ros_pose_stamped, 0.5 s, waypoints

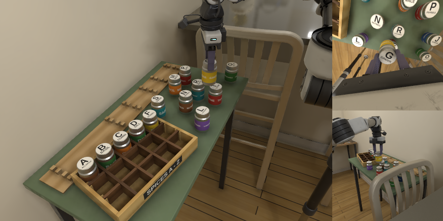R 577 -122 187, 0 -2 -100, 51 -86 1, 43. Base. Camera 297 578 585, 44 -65 -62, -86 -51 -7
pose: {position: {x: 0.5769, y: -0.1216, z: 0.1867}, orientation: {x: 0.964, y: 0.264, z: -0.004, w: 0.008}}
gripper: {position: 0.0434}
base: {forward: 0.0000, left: 0.0000, turn_left: 0.000}

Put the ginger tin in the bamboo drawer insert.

pose: {position: {x: 0.6129, y: 0.0705, z: 0.1871}, orientation: {x: 0.958, y: 0.287, z: -0.002, w: 0.003}}
gripper: {position: 0.0342}
base: {forward: -0.0001, left: 0.0000, turn_left: 0.000}
